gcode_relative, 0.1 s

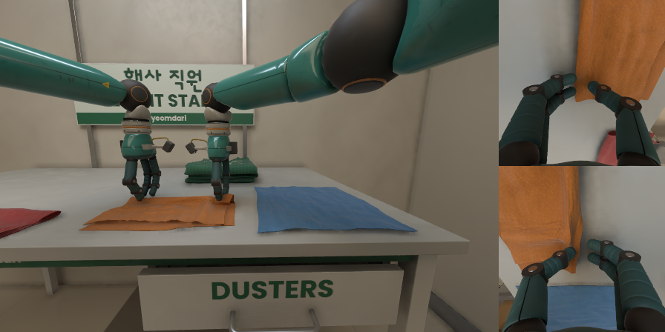R 608 76 827, 0 0 -100, 100 0 0, 16, tips 0 -18 146, 12 16 147, -12 16 147. L 600 270 831, 0 -1 -100, -100 -1 0, 16, tips 0 17 146, 12 -16 147, -12 -16 147. Base. Head 0 9. Camera 187 0 961, 99 0 -15, 0 -100 0

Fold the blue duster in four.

T1 G91 G1 X1.9 Y-0.6 Z-0.3 A0.0 B0.0 C0.0 S23.1
T1 M100 (middle) 0.0 1.3 0.3
T2 G91 G1 X1.8 Y0.1 Z0.3 A0.0 B0.0 C0.0 S22.3
